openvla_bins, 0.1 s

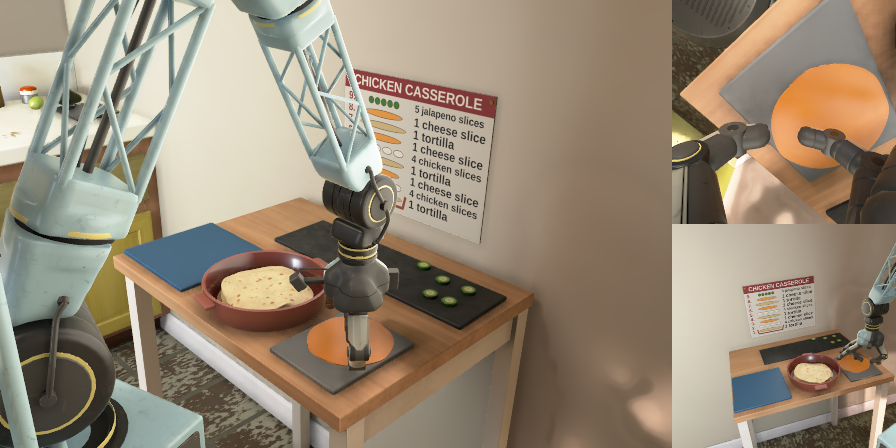R 28 207 1041, -2 90 44, -7 -44 89, 29, tips 0 -27 157, 30 124 157, 0 25 160, -30 124 157. Base. Camera 1496, 2 -92 -40

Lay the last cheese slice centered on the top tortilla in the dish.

128 130 129 128 128 128 48 128 128 128 128 128 128 128 128 128 128 128 128 128 128 128
